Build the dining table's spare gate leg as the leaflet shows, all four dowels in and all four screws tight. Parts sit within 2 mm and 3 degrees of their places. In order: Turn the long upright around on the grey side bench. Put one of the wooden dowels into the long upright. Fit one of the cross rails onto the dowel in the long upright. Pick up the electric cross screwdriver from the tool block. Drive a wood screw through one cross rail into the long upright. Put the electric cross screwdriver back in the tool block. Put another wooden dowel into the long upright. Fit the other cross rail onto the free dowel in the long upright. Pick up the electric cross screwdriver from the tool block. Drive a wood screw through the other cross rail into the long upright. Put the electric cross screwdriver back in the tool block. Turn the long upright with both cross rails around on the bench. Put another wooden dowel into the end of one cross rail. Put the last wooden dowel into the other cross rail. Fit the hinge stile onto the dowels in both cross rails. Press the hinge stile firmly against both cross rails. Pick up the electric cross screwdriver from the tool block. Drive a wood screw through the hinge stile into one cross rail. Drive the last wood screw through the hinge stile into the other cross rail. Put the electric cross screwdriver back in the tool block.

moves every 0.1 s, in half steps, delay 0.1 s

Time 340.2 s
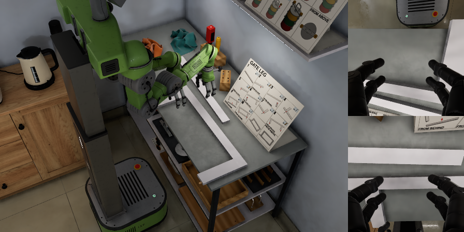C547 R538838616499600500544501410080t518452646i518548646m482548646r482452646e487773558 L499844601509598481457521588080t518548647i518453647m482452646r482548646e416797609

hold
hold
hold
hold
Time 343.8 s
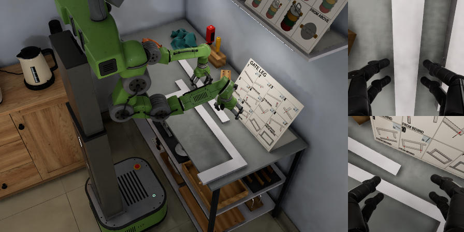C547 R566828566522593530580500441090t518447646i518553646m482553646r482448646e478784528 L536863652500600499408500460060t518538646i518462647m482462646r482538646e465784628

hold
hold
Lt500497500i500503500m500503500r500497500
Lt500492500i500509500m500508500r500492500
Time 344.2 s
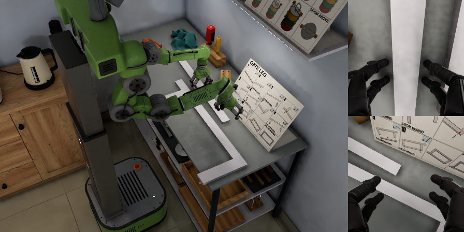C547 R565828566522593530580500441090t518447646i518553646m482553646r482448646e478784528 L536865652500600500408500460061t518539647i518461647m482461646r482539646e464784628

Lt500488500i500512500m500512500r500488500
Lt500489500i500512500m500512500r500488500
Lt500494499i500509499m500509499r500491499
Lt500478492i500532488m500532488r500469489
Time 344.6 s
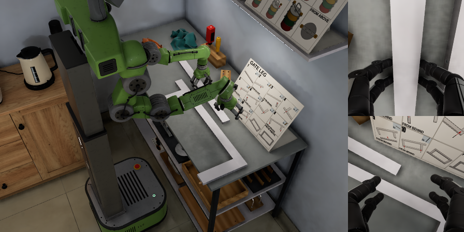C547 R565828566522593530580500441090t518447646i518553646m482553646r482448646e478784528 L536865652500600500408500460042t518529647i518470647m482470647r482529647e464784628

Lt500460478i500554466m500554466r500447467
Lt500452468i500562450m500561450r500440451
Lt500453469i500561451m500561451r500440452
Lm500561452r500441454
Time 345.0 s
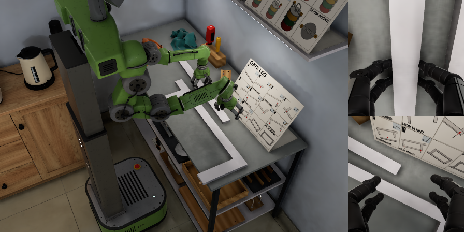C547 R566828566522593530580500441090t518447646i518553646m482553646r482448646e478784528 L536865652500600500408500460038t518526645i518472646m482472645r482526645e464784628

Lt501455471r500442455
hold
hold
hold
R508494479500506500500 L497488500
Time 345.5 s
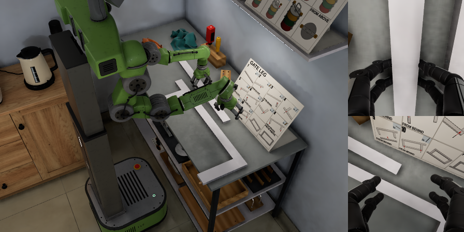C547 R566828566522593530580500441090t518447646i518553646m482553646r482448646e478784528 L536865652500600500408500460038t519526645i518472646m482472645r482526645e464784628

R520488460500512500500 L497476500
R529480440500516500500e520498492 L499458499
R536478428500520500500e524500488 L494444497
R541476421500522500500 L490428495e489490497
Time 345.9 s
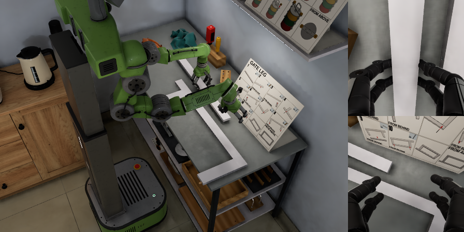C547 R571826557525593528575500434090t518447646i518553646m482553646r482448646e480783527 L536860652500600500408500460038t519526645i518472646m482472645r482526645e463784628

R539476422500522500500 L486418494
R532480435499520499500 L483414494
R524484450499516499500 L483414494
R511490473 L483426494
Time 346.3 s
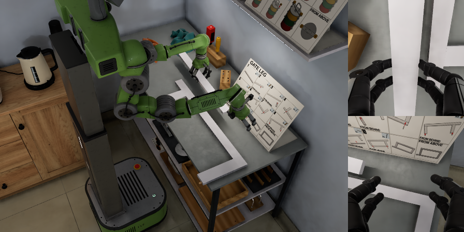C547 R580821541529593524563501423090t518447646i518553646m482553646r482448646e486781523 L533841651501600500408501460038t519526645i518472646m482472645r482526645e459780626

R502494490 L487442495
L492466497
hold
hold
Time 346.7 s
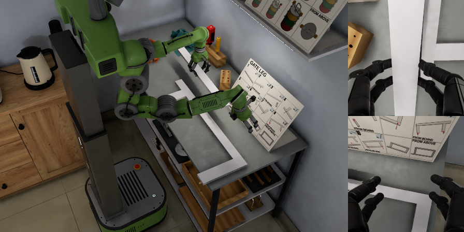C547 R580821540529593524563500422090t518447646i518553646m482553646r482448646e487781523 L531834650500600500408500460038t519526645i518472646m482472645r482526645e458777625

hold
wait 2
R496498501
hold
hold
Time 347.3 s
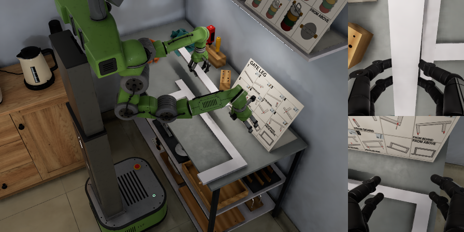C547 R580821540529593524563500422090t518447646i518553646m482553646r482448646e486781523 L531834650500600500408500460038t519526645i518472646m482472645r482526645e458777625

hold
B497499500
B489497499
R496496498 B478494498
B466490498
